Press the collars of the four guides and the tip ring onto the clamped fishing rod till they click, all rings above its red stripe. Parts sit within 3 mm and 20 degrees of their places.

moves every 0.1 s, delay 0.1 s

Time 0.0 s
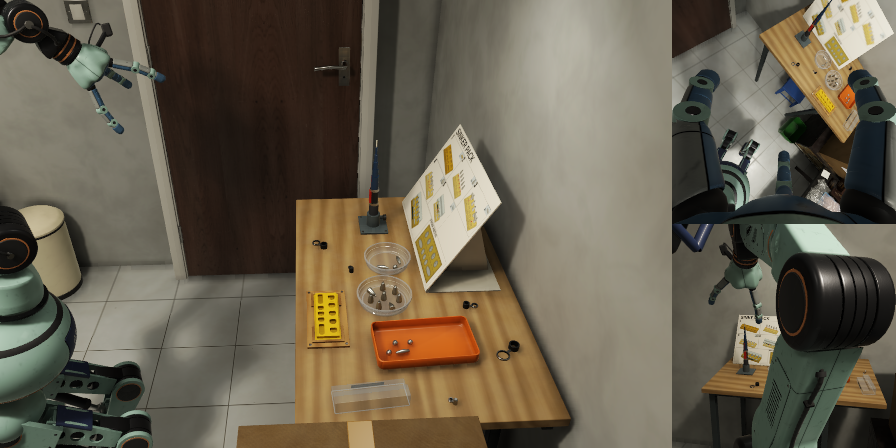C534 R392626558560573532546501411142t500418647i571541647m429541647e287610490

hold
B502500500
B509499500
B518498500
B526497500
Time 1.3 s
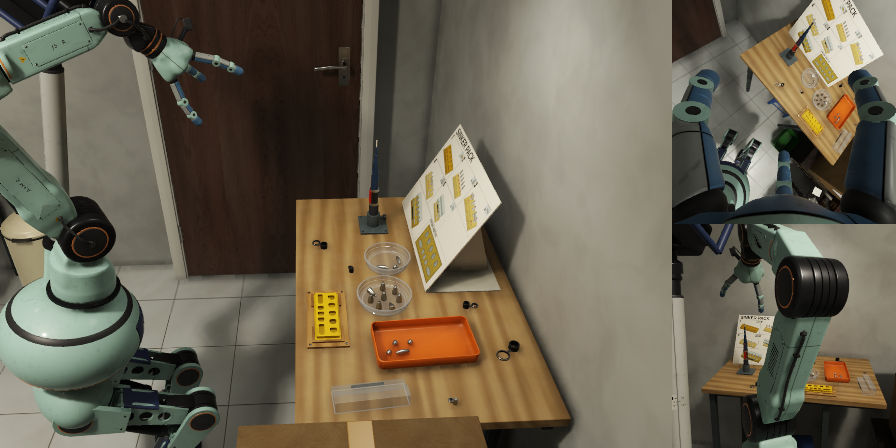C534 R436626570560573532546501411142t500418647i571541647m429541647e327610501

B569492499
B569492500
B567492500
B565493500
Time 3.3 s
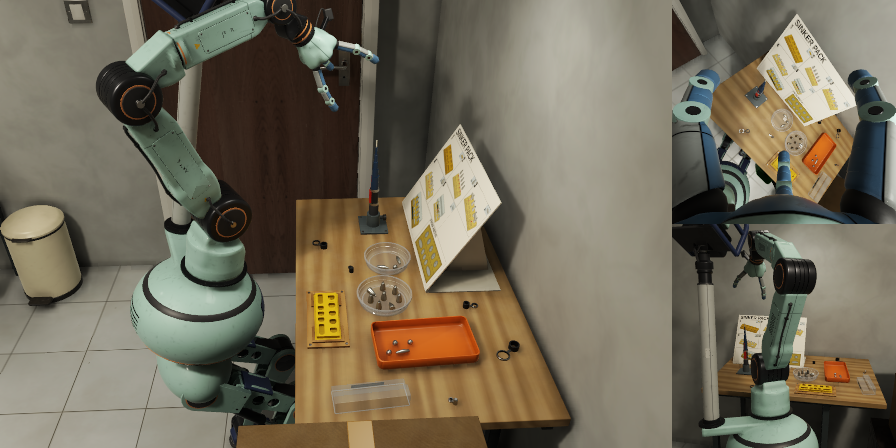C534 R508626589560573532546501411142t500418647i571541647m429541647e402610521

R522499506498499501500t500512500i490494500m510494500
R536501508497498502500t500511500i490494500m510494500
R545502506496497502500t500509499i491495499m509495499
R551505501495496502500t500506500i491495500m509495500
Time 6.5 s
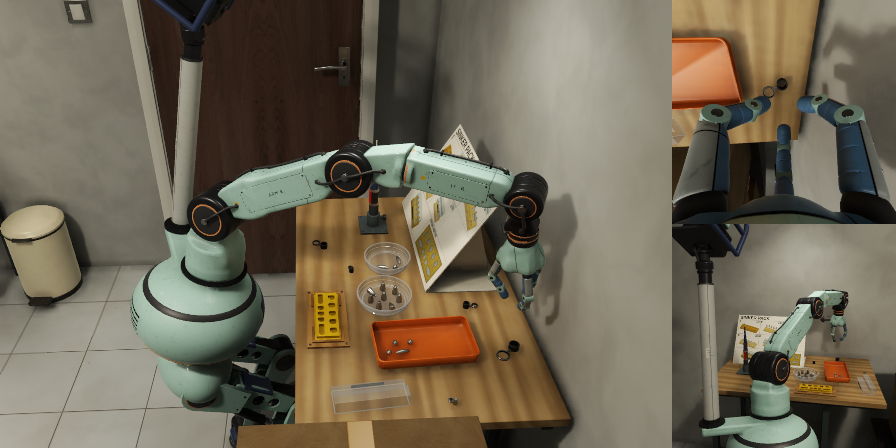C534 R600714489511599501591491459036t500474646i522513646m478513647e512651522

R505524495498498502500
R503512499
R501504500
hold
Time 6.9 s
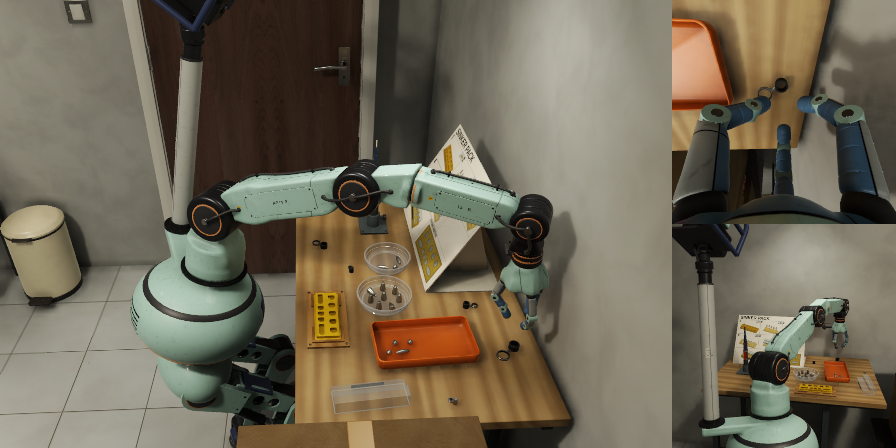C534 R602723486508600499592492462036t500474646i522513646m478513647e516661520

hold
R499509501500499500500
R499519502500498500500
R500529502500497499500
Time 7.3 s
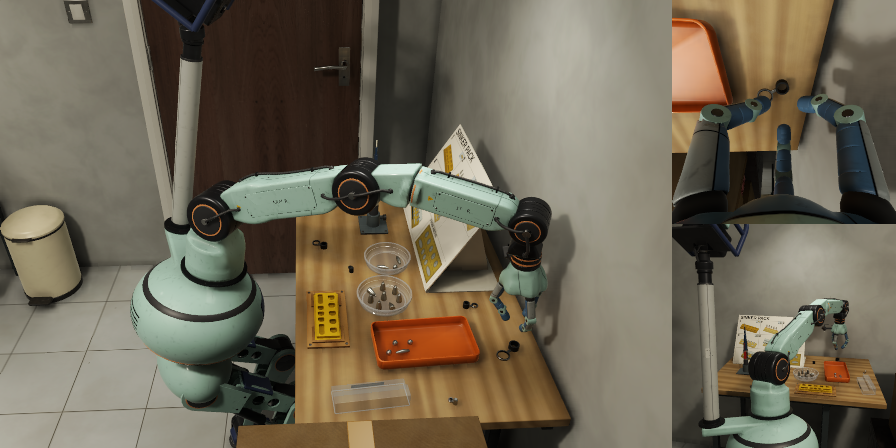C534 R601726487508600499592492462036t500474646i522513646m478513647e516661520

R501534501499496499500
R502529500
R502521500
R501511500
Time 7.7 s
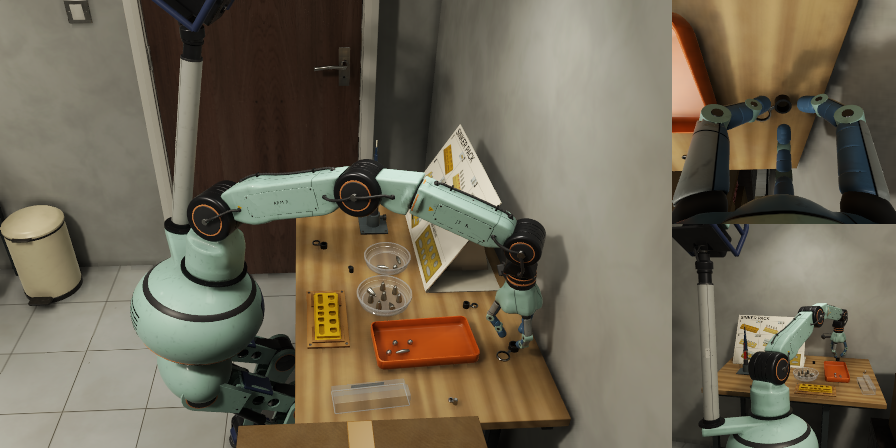C534 R602739487509600499594491466036t500474646i522513646m478513647e516662521

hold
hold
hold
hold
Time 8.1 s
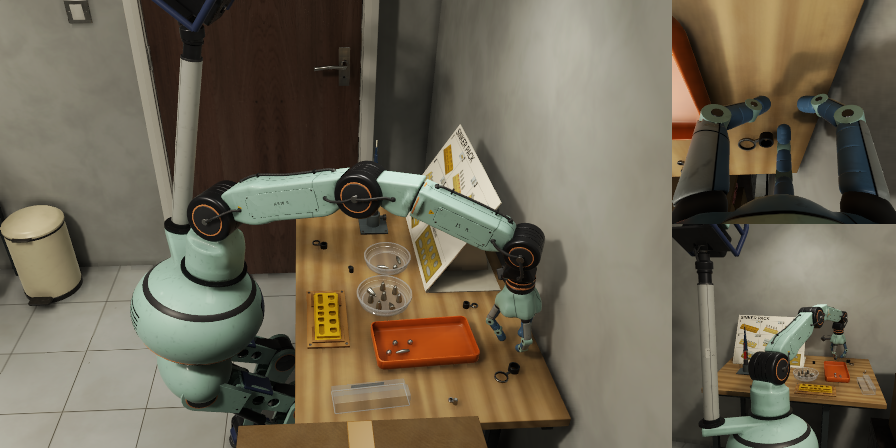C534 R602740487509600499594491466036t500474646i522513646m478513647e517663521

hold
hold
R499490500
R498481498
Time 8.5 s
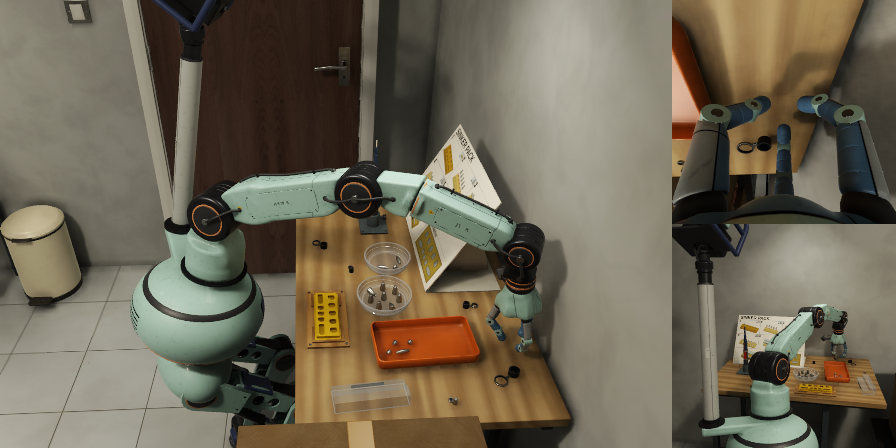C534 R602740487509600499594491466036t500474646i522513646m478513647e517663521

R496476491500502501500
R494478483499504501500
R492488470499506501500
R491501461499507501500
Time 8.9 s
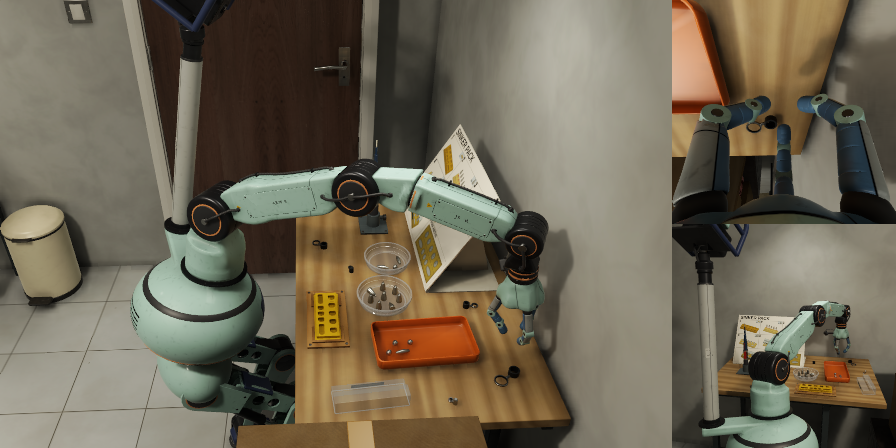C534 R600730482508600497592491462036t500474646i522513646m478513647e515661519

R493516467499506501500
R497524478498504501500
R500524490
R501520496
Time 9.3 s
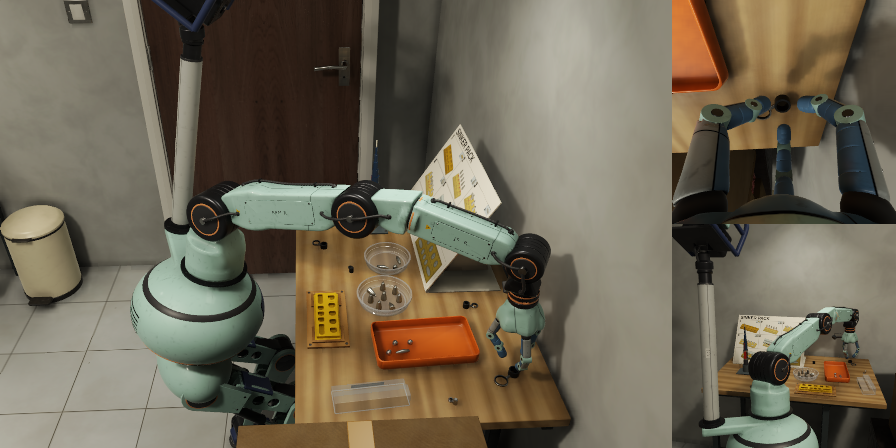C534 R598737469506600495589492456036t500474646i522513646m478513647e516669512

R501511499
hold
hold
hold
R499504498t500505500i496498500m504498500
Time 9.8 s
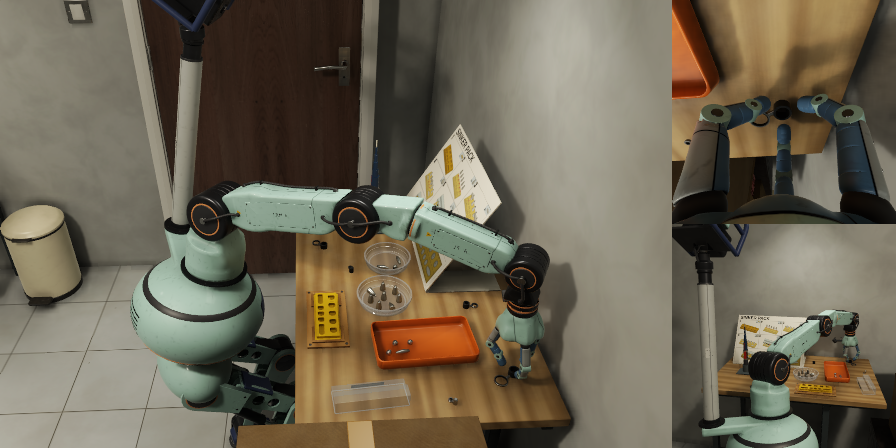C534 R598741469507600495589492456036t500474646i522513646m478513647e516672511

R499507496
Rt500505500i496498500m504498500
R500501499t500505500i496498500m504497500
Rt500505500i496498500m504497500
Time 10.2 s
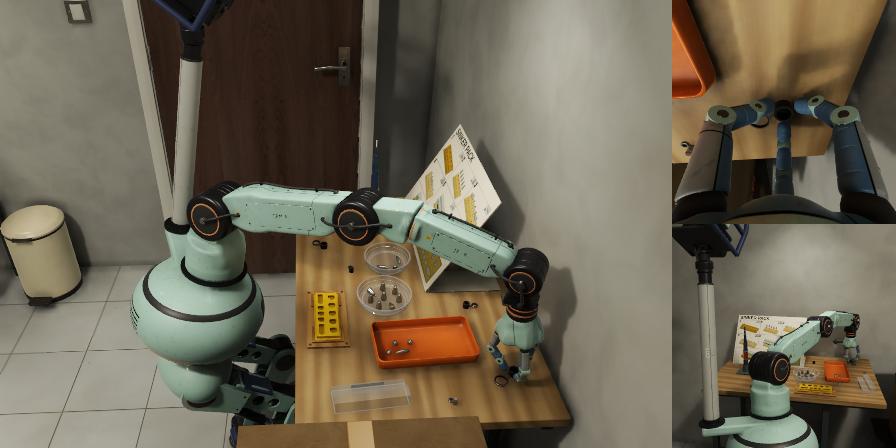C534 R598743468507600495589492456026t500480646i518511646m481511647e516673511

Rt500505500i496497500m504497500
Rt500499500i496497500m501500500
R500499500t500503499i497498499m504498498
R500492501t500507496i492495495m509495495
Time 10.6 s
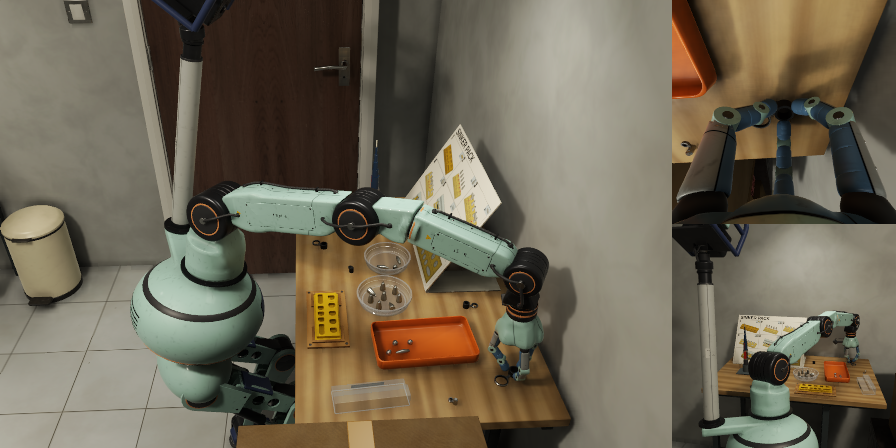C534 R598743468507600495589492456021t500482647i516509647m483510647e516673511

R499483501t500509496i491495495m511494495
R498477501m510494495
R498478501
R499486501
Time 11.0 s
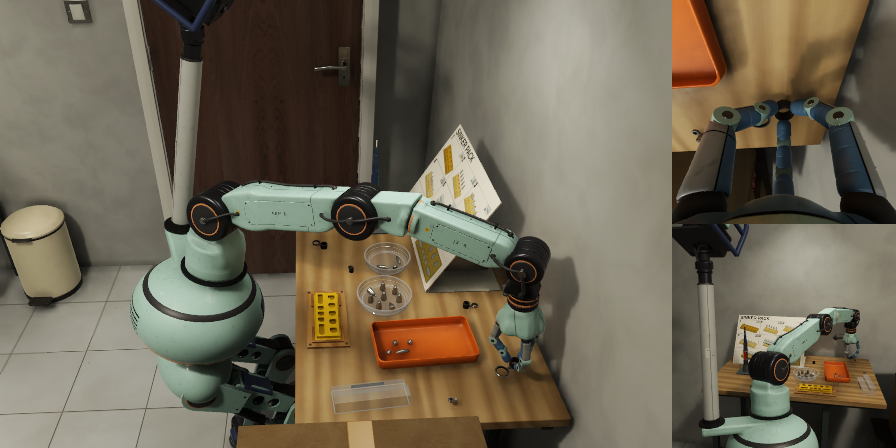C534 R597735468507600494589492456019t500484646i515509646m484509646e515670511

hold
hold
hold
hold
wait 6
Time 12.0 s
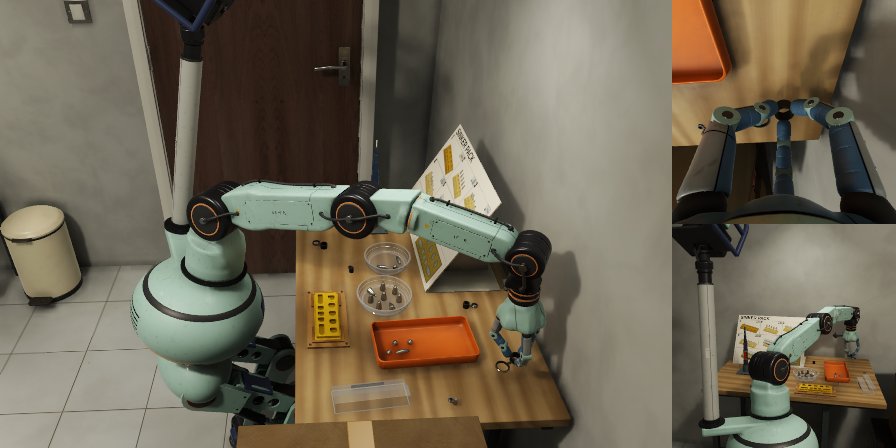C534 R597733468507600495589492456019t500484646i515509646m484509646e515669511

hold
R496493507500501500500
R492486515500502500500
R486479526500503499500i491496495m510493495
R482476534500503500500t500507497i491495495m510495495
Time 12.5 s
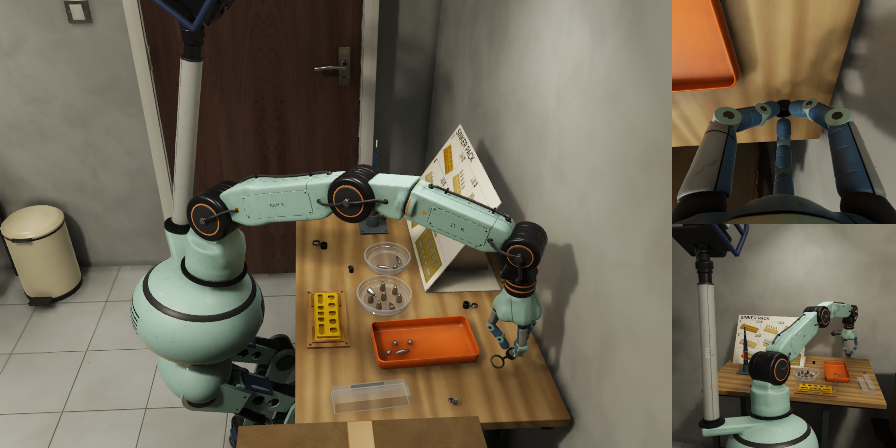C534 R595729473507600494588491454008t500488644i510506644m490505644e514661514

R479474540500504500500t500505498i494496497m506497497
R479475541500504500500t500498504i504502505m497503505
R486485525i504502505m497502505
R495495508t500500503i502501504m499501504
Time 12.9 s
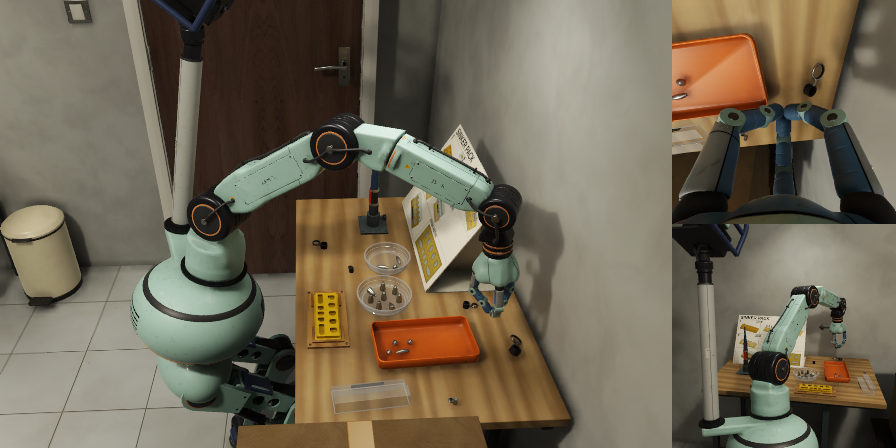C534 R586718489508599493586490450004t500490645i509505645m492504645e504638527

Rt500504501i497498501m503498501
Rt500506500i496497500m505497500
Rt500505500i495497500m505497500
Rt500503498i497498498m503498498
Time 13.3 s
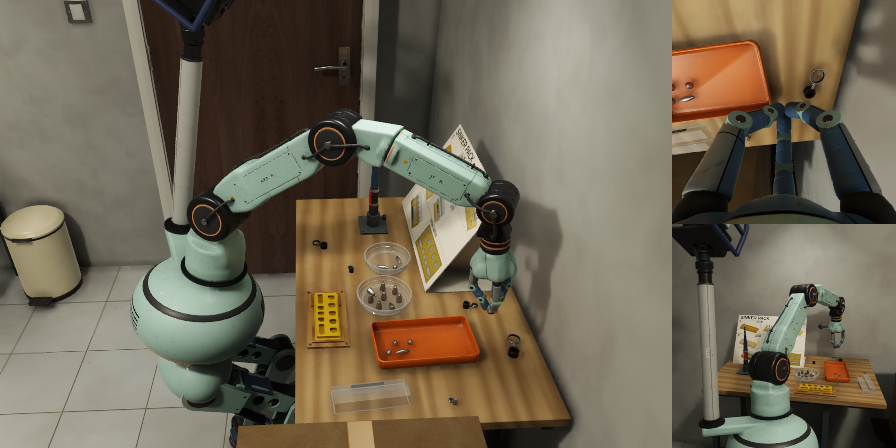C534 R586718489507600494586491449001t500492648i508504647m493504648e503636528

R501501499t500503498i496498498m504498497
R505505498500502500500t500497499i502501499m498501498
R509508496500503500500t500487500i511506500m489506500
R512510494501503500500t500482500i515509500m485509500
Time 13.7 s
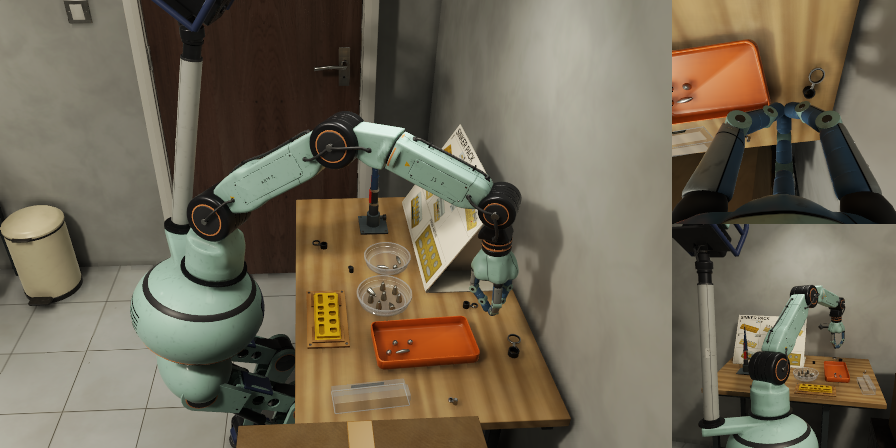C534 R587719489507600494585491448002t500491647i508505647m492505647e504637528

R512511494501504500500
R511511494500504500500
R511511494500504499500
R511511495501505499500
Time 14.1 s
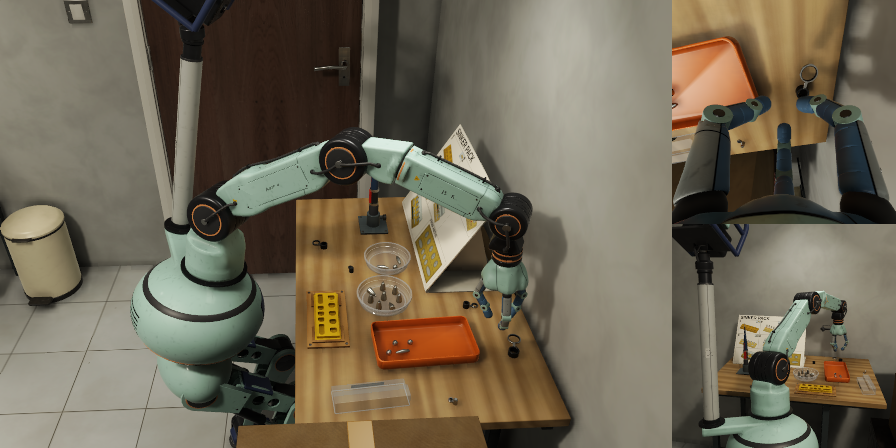C534 R592724487506600494582492444034t500475647i521512647m479512647e509645525

R510511495501505500500
R510512495501504500500
R510513495500504500500
R510513494500504500500
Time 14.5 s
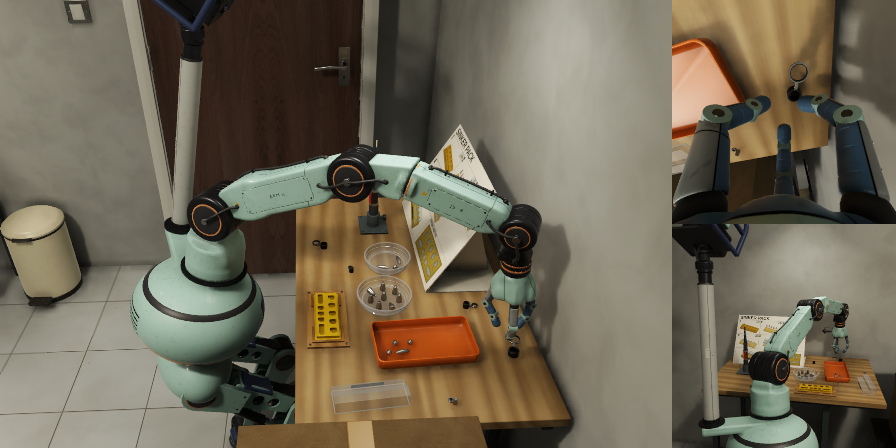C534 R596729484506600495578492438036t500474647i522513647m478513647e513654522

R509513495501504500500
R507514496501504500500
R506514497500503500500
R504515498
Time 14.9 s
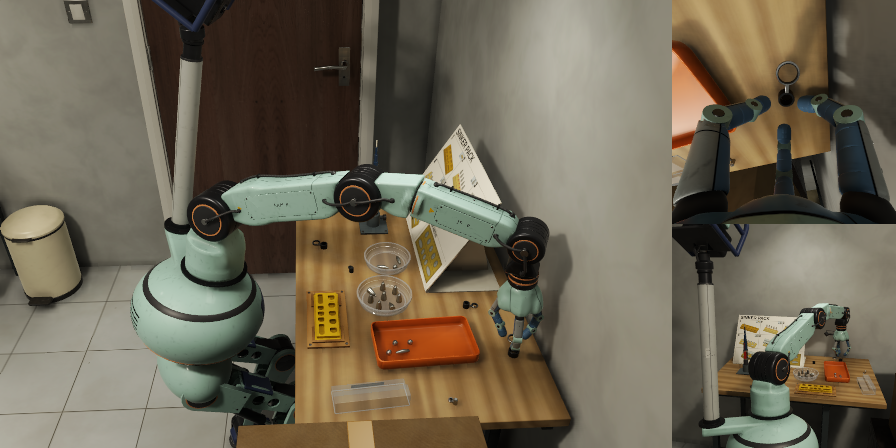C534 R600734482505600496574493433036t500474647i522513647m478513647e516664519

R502516499
R501515499
R501512500
hold
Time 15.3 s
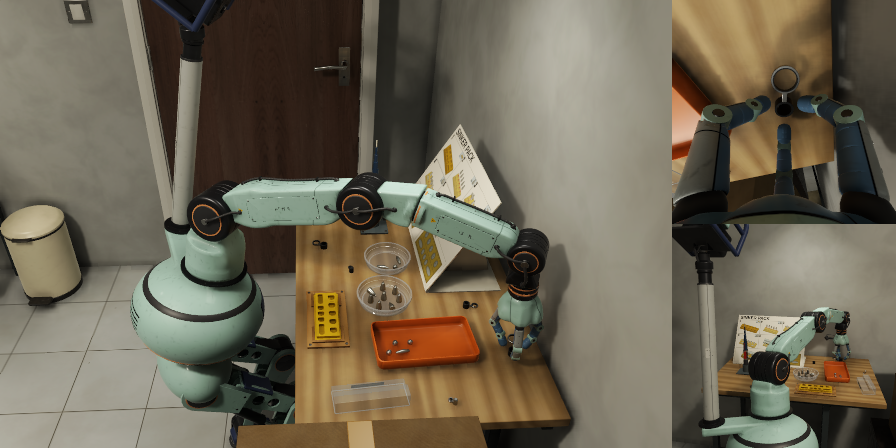C534 R601741482505600495573493432036t500474647i522513647m478513647e518669518

R500502500
hold
hold
R500502500t500506500i495497500m505497500
R499504500
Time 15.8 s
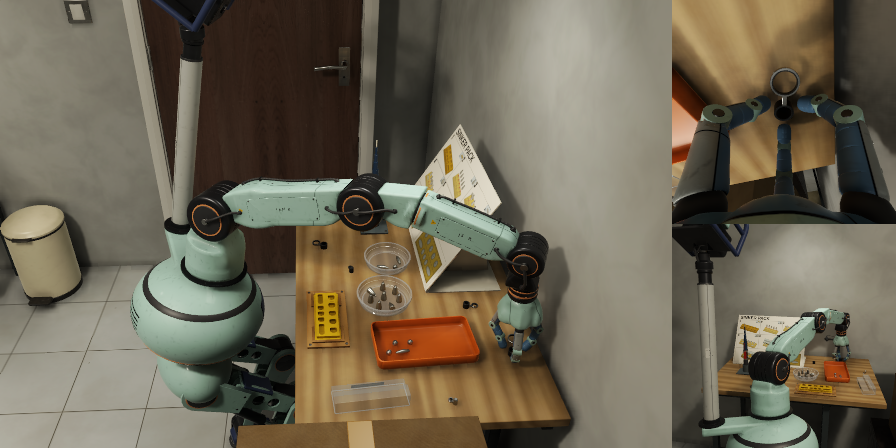C534 R601743482505600495573493432036t500474647i522513647m478513647e518669518

R499504500t500506500i495497500m505497500
Rt500506499i495497499m505497499
Rt500506500i495497500m505497500
R501501500t500505500i495497500m505497500
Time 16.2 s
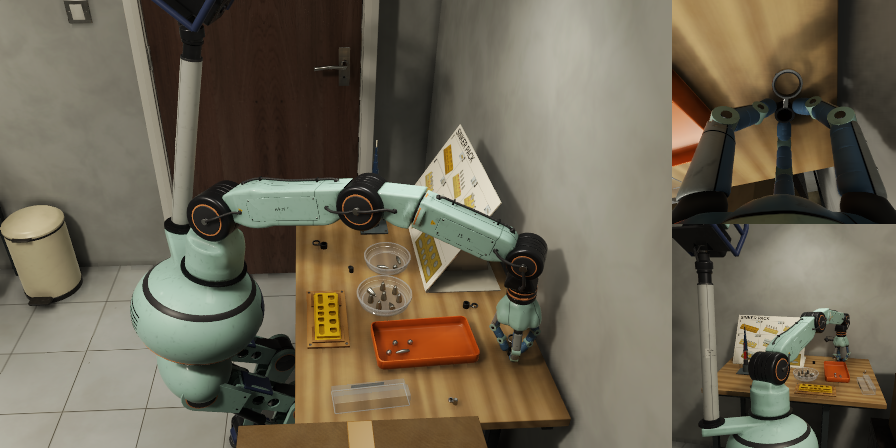C534 R601744482505600496573493432021t500482647i517510647m484510647e518669518

Rt500503498i495497497m505497497
R501501500t500507496i490494494m510494494
R500495500t500510494i485492491m515491491
R500488501i487492492m514492492
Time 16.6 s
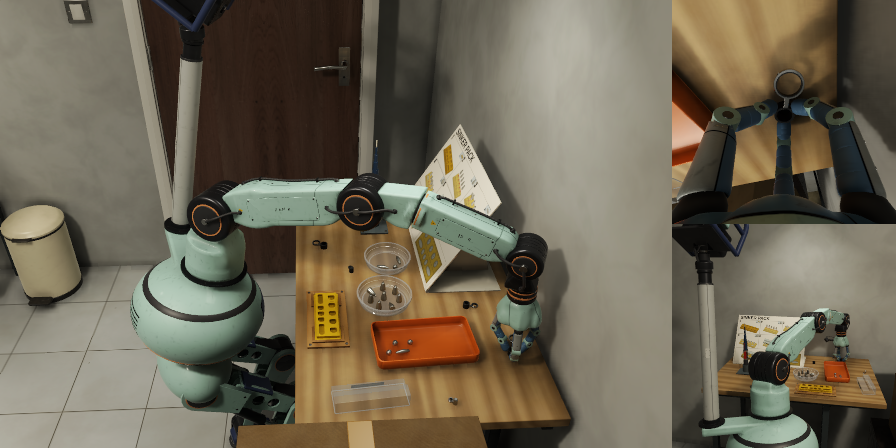C534 R601744482505600495573493432019t500483647i515509647m485509647e518669518

R499483501
R499482501i488492493m514493492
R499489500m514494493
hold
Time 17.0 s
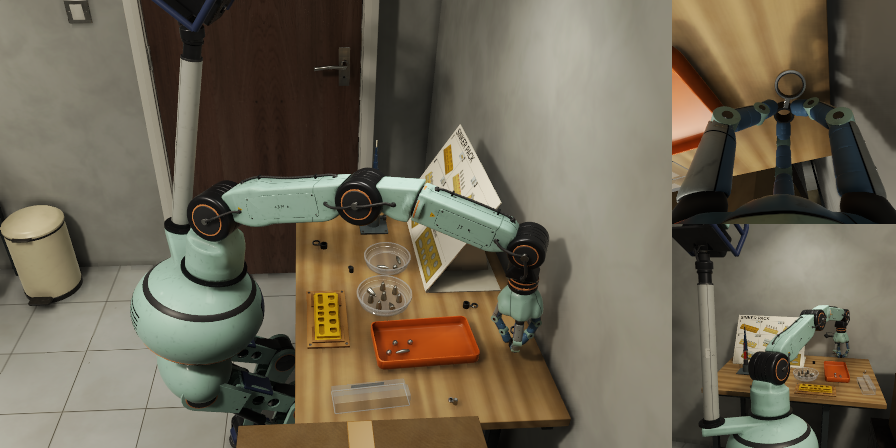C534 R601737482505600495573493432018t500483646i515509646m485508646e517666519

R500500500
hold
R499498501
R495492504499497499500
R488486509497492498500
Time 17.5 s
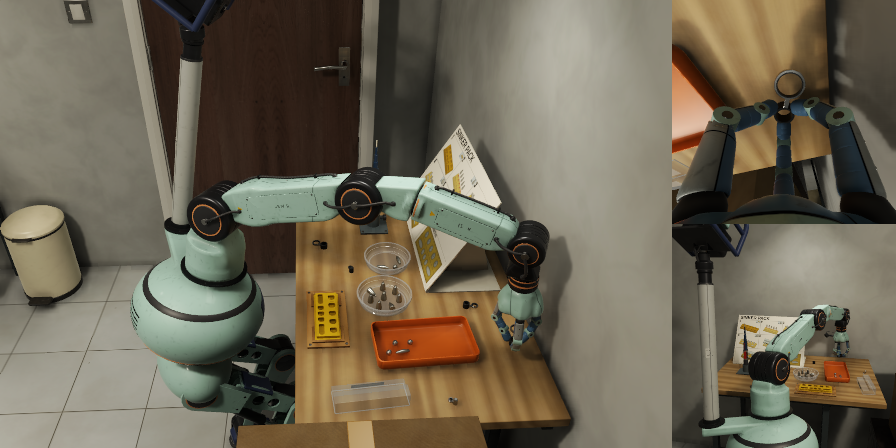C534 R600736482505600495573493432018t500483646i515509646m485508646e517665519

R478483516494488498500
R470483522493485498500
R467486525492483498500
R466489524492483498500
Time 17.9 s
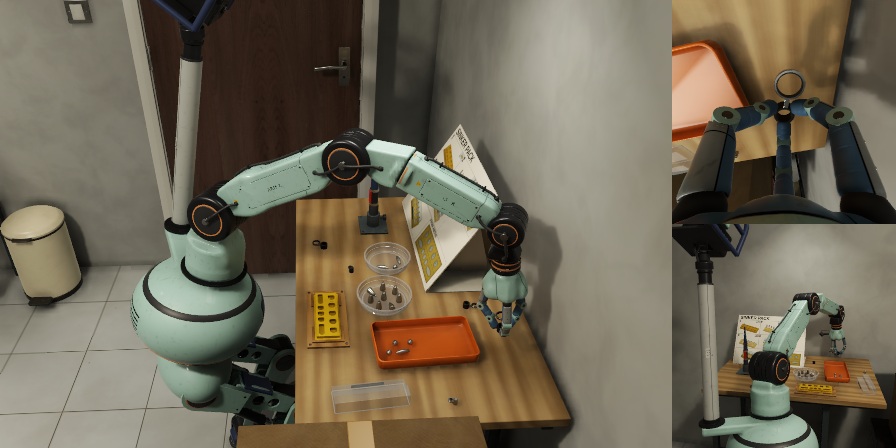C534 R592730488510599489583486446018t500483646i515509646m485508646e508643528

R467492523492484499500
R468493522491484500500
R470494523491484500500
R471494522491484500500
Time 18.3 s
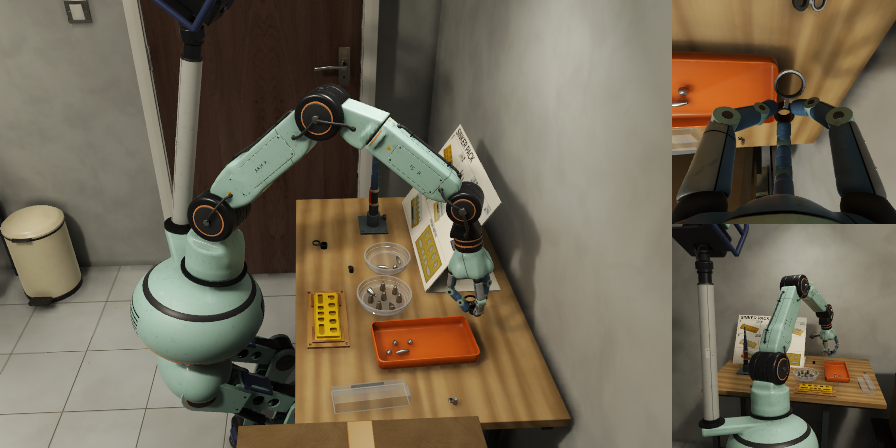C534 R578725498517596480593478472018t500483646i515509646m485508646e494624539

R471495521491484501500
R471495521490484501500
R472495522490485502500
R473496523490485502500
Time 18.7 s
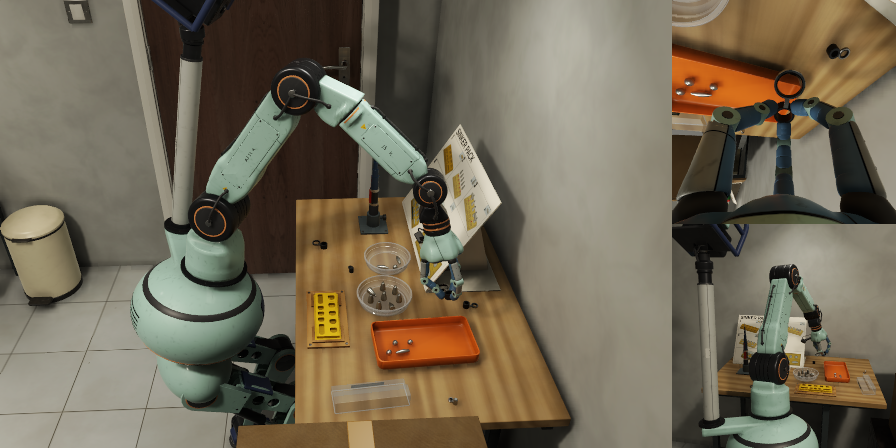C534 R567723506523593472597475496018t500483646i515509646m485508646e482615547

R475497522490485502500
R475497522489485502500
R476498523489485503500
R477499524489485503500
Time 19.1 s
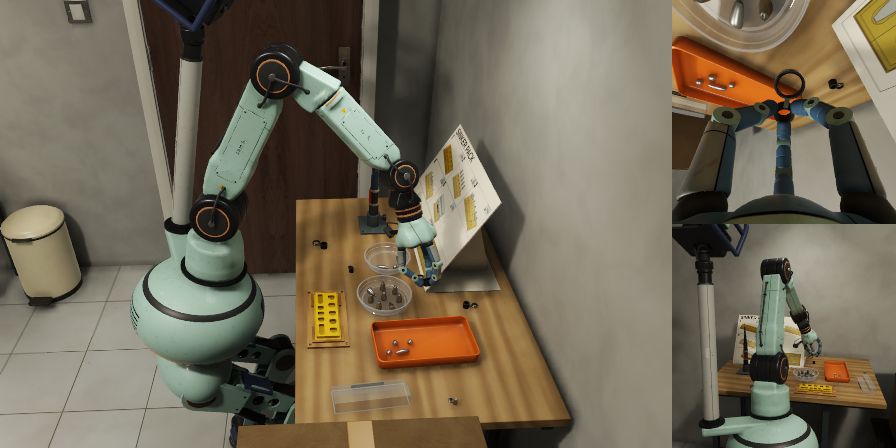C534 R556721516528589464595479522018t500483646i515509646m485508646e470609553

R478499524488486503500
R478499524488486504500
R479500525488486504500
R480501525488487504500
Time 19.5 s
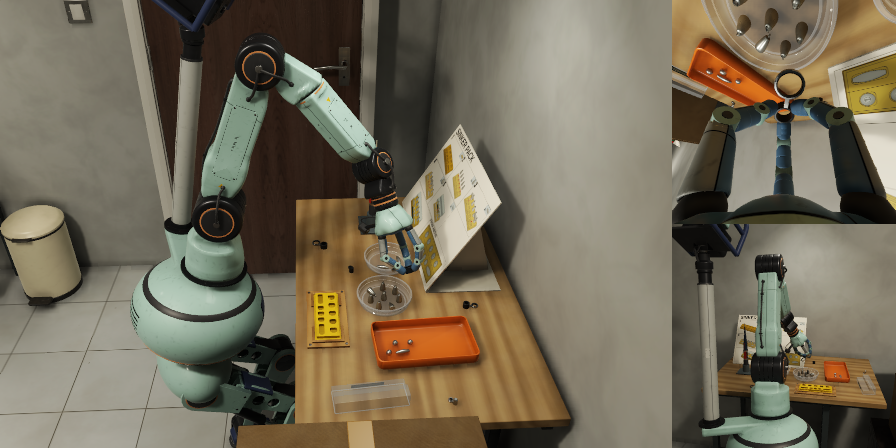C534 R545720528535582454587490549018t500483646i515508646m485508646e461606556

R481502525488487505500
R481502526488487505500
R482502527487488505500
R482502526487488505500t500510495i489492494
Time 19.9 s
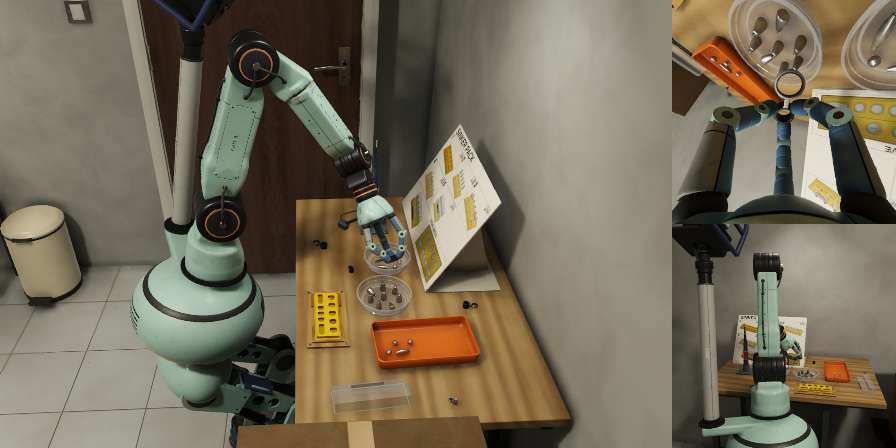C534 R536720539540575447575506566018t500483646i515508646m485508646e458605558

R483503527487488506500
R483504527487488506500
R484504528487489507500
R485504528486490507500
